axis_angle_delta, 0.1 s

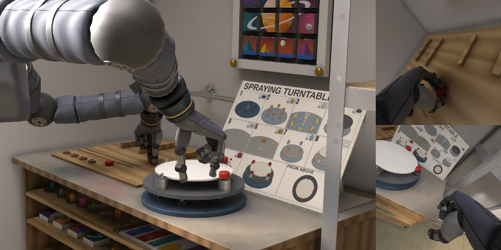R 429 -215 151, 0 0 -100, 97 25 0, 36, tips 15 12 124, 15 81 125, 6 43 75, -10 40 66, -22 39 59. L 533 409 25, 0 0 -100, -17 -98 0, 19, tips 15 -29 124, 24 -62 125, 7 -63 125, -10 -40 64, -21 -39 57. Base. Camera 5 -1280 461, 35 92 -18, 94 -35 1

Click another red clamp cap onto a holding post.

right position: 0.0 0.0 0.0; gripper: 3.6; thumb: 0.0 0.0 0.0; index: 0.0 0.0 0.0; middle: 0.0 0.0 0.0; ring: 0.0 0.0 0.0; little: 0.0 0.0 0.0
left position: 0.0 0.0 2.6; rotation: 0.00 0.01 -1.00 1.5; gripper: 0.4; thumb: 0.1 -1.1 -0.3; index: -0.1 0.7 -0.2; middle: -0.1 0.5 -0.1; ring: 0.0 0.0 -0.3; little: 0.1 -0.1 -0.2
base: 0.0 0.0 0.0
